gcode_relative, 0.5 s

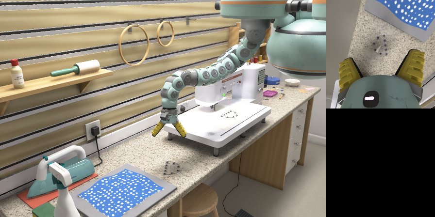R 392 440 166, -9 15 -98, 83 56 1, 87. Camera -384 1354 724, 62 -71 -34, -75 -66 -2

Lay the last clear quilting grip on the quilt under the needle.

G91 G1 X-0.5 Y0.0 Z-48.9
